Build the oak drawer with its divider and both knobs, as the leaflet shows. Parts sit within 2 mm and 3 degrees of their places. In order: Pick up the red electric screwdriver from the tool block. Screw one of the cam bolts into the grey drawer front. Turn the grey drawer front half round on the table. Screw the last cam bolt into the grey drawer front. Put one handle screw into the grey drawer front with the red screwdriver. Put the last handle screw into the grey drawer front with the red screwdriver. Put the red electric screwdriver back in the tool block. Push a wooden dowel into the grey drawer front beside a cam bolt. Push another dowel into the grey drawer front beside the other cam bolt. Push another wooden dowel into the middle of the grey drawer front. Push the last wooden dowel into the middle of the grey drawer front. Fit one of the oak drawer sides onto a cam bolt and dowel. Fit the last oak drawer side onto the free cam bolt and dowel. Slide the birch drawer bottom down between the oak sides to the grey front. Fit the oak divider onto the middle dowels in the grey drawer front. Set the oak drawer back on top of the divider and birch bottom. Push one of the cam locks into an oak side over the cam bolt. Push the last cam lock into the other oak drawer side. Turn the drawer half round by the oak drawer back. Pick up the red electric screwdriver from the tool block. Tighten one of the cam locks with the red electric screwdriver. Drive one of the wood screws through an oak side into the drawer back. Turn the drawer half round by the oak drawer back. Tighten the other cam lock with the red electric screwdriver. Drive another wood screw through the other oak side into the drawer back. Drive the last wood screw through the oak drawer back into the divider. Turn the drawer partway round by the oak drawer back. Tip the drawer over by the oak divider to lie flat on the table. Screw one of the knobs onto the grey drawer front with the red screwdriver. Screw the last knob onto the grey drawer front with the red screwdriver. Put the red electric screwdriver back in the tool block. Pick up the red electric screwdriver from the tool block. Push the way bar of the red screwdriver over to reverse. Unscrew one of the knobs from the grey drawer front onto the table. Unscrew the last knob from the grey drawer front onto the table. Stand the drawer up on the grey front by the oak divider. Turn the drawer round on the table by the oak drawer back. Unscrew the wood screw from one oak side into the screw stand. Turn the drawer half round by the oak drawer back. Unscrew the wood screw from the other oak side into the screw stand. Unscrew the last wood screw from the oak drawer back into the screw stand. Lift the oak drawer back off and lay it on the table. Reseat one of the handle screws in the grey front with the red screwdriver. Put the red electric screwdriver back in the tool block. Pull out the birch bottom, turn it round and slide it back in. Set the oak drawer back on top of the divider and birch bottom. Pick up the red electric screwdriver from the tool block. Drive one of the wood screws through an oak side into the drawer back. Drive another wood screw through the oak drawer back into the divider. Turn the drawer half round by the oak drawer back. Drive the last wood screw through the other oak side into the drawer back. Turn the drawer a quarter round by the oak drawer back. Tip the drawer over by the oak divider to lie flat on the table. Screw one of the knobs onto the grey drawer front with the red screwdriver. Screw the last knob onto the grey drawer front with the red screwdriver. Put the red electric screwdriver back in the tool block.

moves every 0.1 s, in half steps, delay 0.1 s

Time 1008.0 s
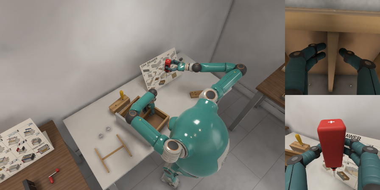C554 R547768523411524538539499592035t500474644i512526646m488526646e669741480 L504836450485597483576500435027t500523646i512479646m488478646e476762396

Lt500494500i500505500m500504500
Lt500495500i500505500m500504500
Lt500495500i500505500m500504500
Lt500495500i500505500m500504500
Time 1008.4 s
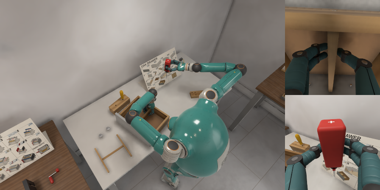C554 R547768523411524538539499592035t500474644i512526646m488526646e669741480 L504836450485597483576500435016t500516646i512484646m488482646e476762396

Lt500499500i500499500m500504501
Li500500499m500504500
Lt500490496i500508497m500505498
Lt500473486i500522491m500518492
Lt500461473i500532484m500529484
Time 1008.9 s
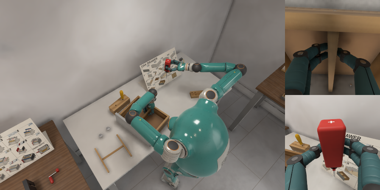C554 R547768523411524538539499592035t500474644i512526646m488526646e669741480 L504836450485597483576500435012t500514646i512485646m488485647e476762396

Lt500459468i500535480m500532481
Lm500532481
Lt500460469
R502500500
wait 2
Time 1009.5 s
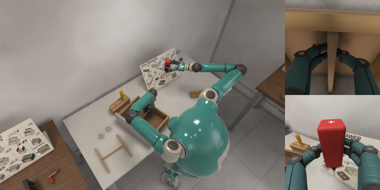C554 R547768523411524538539499592035t500474644i512526646m488526646e669741480 L504836450485597483576500435008t500511645i512486646m488487646e476762396

L500494502500500498500
L501490502503500497500
L503484505507500496500
R500498498 L505474505510500492500
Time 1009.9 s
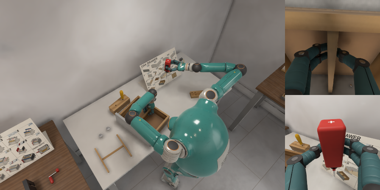C554 R547768524411524538539499592035t500474644i512526646m488526646e669741480 L504836450486598484576500435008t500511645i512486646m488486646e476762396

L507464506511500490500
L508454508513500487500
L508448510518500486500
L508448510521500482500
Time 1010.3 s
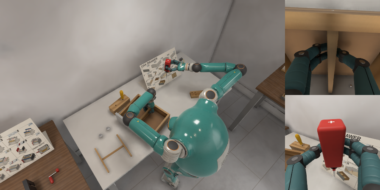C554 R547768523411524538539499592035t500474644i512526646m488526646e669741479 L505832451492599490576500435008t500511645i512486646m488486646e472760392

L508452508521500482500
L509454506521500482500e473490465
L507452506521500480500e474492461
L505452505521500480500e475498459
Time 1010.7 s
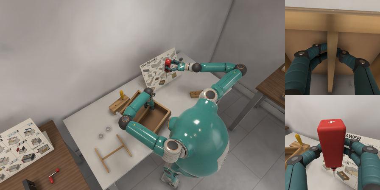C554 R547768524411524538539499592035t500474644i512526646m488526646e669741479 L507821454506600508576501436008t500511645i512486646m488486646e466758384

L503454503523500481500e477502458
L502462499521500482500e477508458
L500462500521500482500e478508456
L500462500521500480500e479510456
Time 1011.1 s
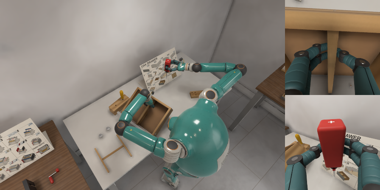C554 R547768523411524538539499592035t500474644i512526646m488526646e669741479 L508813455519595524577501436008t500511645i512486646m488486646e461759375

L499464498523500481500t500461470m500533480e481514450
L499466496523500481500e483518451
L497472493521500480500e485522451
L496476493521500480500e487524450
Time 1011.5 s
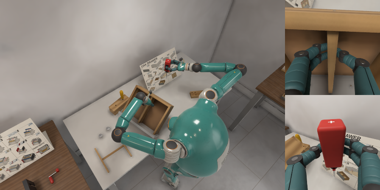C554 R547768523411524538539499592035t500474644i512526646m488526646e669741479 L508806455532587539577501436008t500511645i512486646m488487646e457763365

L492476490523500483500e490524446
L489478485523500483500e491526442
L482484473521500480500e491532432
L476488463521502480500e495536423
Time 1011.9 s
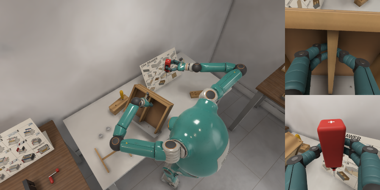C554 R547768524411524538539499592035t500474644i512526646m488526646e669741479 L507801453543574552577501436008t500511645i512486646m488487646e454768353

L471488458523502481500e501536416
L469492458523502481500e507536417
L469496458521500480500e510540422
L469500458521500482500e515542427
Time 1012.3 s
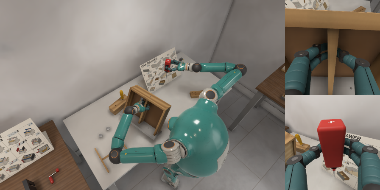C554 R547768523411524538539499592035t500474644i512526646m488526646e669741480 L500799446552558563577501436008t500511645i512486646m488487646e454776336

L468504460521502482500e522546433
L468506460521502482500e526548440
L473508465518500484500e525546453
L478510472513500487500e523540464
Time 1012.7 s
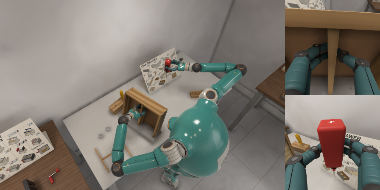C554 R547768523411524538539499592035t500474644i512526646m488526646e669741480 L493798437558539571577501436008t500512645i512486646m488487645e459785321

L484510480511502488500e520532476
L489510485511502490500
L491508488508502492500
L492508490505502495500
